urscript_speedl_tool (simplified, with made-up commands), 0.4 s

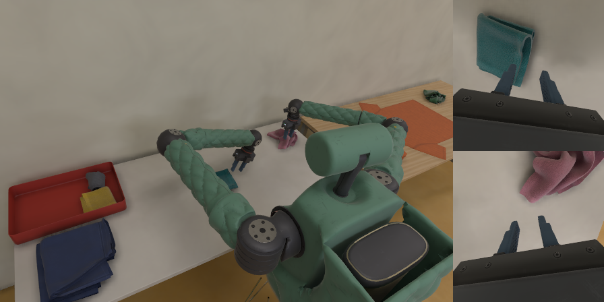R 466 1064 1435, 0 100 0, 83 0 55, 35. L 154 1120 1177, -31 94 -15, 84 35 41, 44. Base. Camera 1990, 6 65 76, 100 -9 0

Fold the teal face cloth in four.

right: speedl(in_tool([0.000, 0.001, 0.000, 0.00, 0.00, 0.00]), a=5)
right: rq_move(173)
left: speedl(in_tool([-0.002, -0.017, 0.044, -0.13, 0.02, 0.03]), a=5)
left: rq_move(152)
set_base([0.000, 0.000, 0.002])
